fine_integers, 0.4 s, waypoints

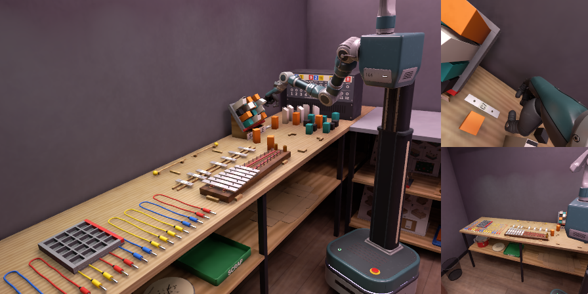R 57 -770 120, 1 1 -100, 34 -94 -1, 18, tips 17 23 106, 17 70 108, 6 43 75, -10 40 66, -21 39 60. Base. Camera 1471 975 670, -47 -81 -34, -85 52 -6
5669,-77022,12011,-30827,-5432,-189,1819,1691,2349,10645,1681,7017,10793,623,4320,7455,-972,4018,6585,-2098,3885,5984,0,0,0

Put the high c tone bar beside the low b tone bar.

5935,-76396,-132,-30910,-5410,-130,1849,1684,2307,10689,1678,7010,10795,625,4321,7422,-976,4029,6589,-2075,3875,5983,5,6,1
